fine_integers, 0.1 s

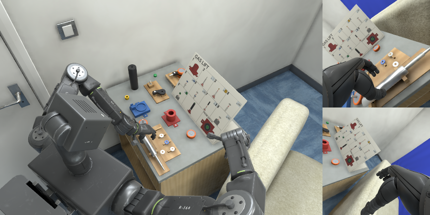R 466 -326 1046, 0 0 -100, 100 0 0, 81, tips 13 -10 103, 18 89 104, 3 90 105, -11 90 102, -24 88 86. L 424 55 816, 0 0 -100, -90 44 0, 41, tips 13 -13 104, 20 -66 105, 5 -67 106, -8 -34 55, -18 -33 50. Base. Camera -88 -389 1865, 53 37 -77, 56 -83 -1
46607,-32579,104629,-22178,-22211,23,8060,1252,-1035,10329,1775,8898,10428,330,8962,10528,-1055,8989,10218,-2367,8784,8576,42388,5478,81650,-16606,26642,-19,4117,1275,-1266,10406,1977,-6628,10503,538,-6657,10575,-816,-3354,5510,-1790,-3287,5039,0,0,0

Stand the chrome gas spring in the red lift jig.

46602,-32595,104626,-22186,-22219,18,8060,1252,-1034,10329,1776,8898,10428,330,8961,10529,-1056,8989,10218,-2367,8783,8577,42450,5460,80948,-16608,26639,-15,4131,1288,-1239,10409,1982,-6643,10505,535,-6659,10579,-822,-3371,5581,-1774,-3287,5054,7,-2,-2
